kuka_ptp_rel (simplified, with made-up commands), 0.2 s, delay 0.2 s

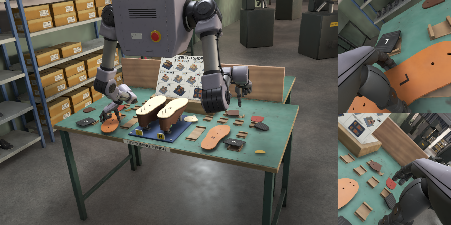R joints -38 15 135 10 -50 0, 306 -289 220, 16 0 -99, 97 18 16, 83, tips 15 -2 125, 25 96 126, 5 96 125, -11 40 66, -27 38 59. L joints -10 17 71 -17 -79 122, 246 512 10, -1 1 -100, 43 -91 -1, 86, tips 15 4 125, 25 -96 126, 5 -99 125, -11 -40 64, -27 -38 58. Torso joints 662. Base. Camera -1195 -690 837, 80 44 -40, 45 -89 -7

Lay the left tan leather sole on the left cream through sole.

R: PTP_REL {A1 0.03, A2 -0.13, A3 0.00, A4 0.01, A5 -0.05, A6 -0.12}
R: GRIP(83.2)
L: PTP_REL {A1 -0.54, A2 0.38, A3 1.58, A4 0.45, A5 -1.03, A6 -0.27}
L: GRIP(70.7)
L: SET_ring({ring_x 0.0, ring_y 0.0, ring_z -1.4})
L: SET_little({little_x -0.1, little_y 0.0, little_z -1.6})
